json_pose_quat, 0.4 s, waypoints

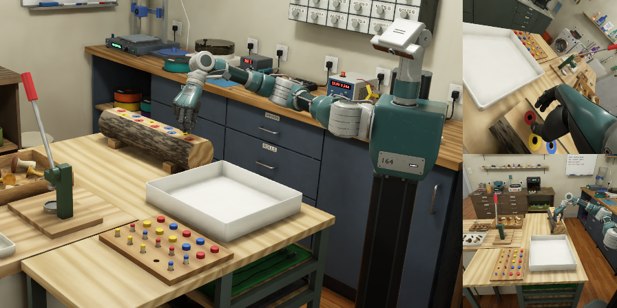R 112 -667 159, -1 0 -100, 100 -4 -1, 27, tips 15 26 124, 23 69 126, 6 68 125, -10 41 61, -21 38 56. Base. Camera 1940 121 800, -89 -31 -34, -35 93 6
{"arm": {"position": [0.112, -0.667, 0.159], "rotation": [0.004, -0.722, -0.692, 0.005], "gripper": 0.027, "thumb": [0.015, 0.026, 0.124], "index": [0.023, 0.069, 0.126], "middle": [0.006, 0.068, 0.125], "ring": [-0.010, 0.041, 0.061], "little": [-0.021, 0.038, 0.056]}, "base": [0.000, 0.000, 0.000]}

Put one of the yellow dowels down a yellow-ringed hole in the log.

{"arm": {"position": [0.112, -0.664, 0.169], "rotation": [0.005, -0.722, -0.692, 0.005], "gripper": 0.028, "index": [0.023, 0.068, 0.126], "ring": [-0.010, 0.041, 0.065], "little": [-0.021, 0.039, 0.059]}}
